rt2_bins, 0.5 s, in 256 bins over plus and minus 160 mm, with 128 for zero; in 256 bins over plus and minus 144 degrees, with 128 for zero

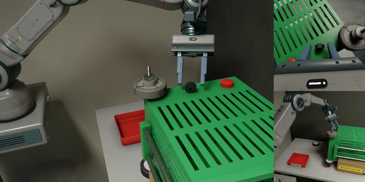R 597 -343 372, -29 -54 -79, -88 47 0, 48. Base. Camera 307 -927 691, 20 86 -47, 96 -27 -7

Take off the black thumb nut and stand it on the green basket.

0 129 129 129 124 130 128 145 128 128 128
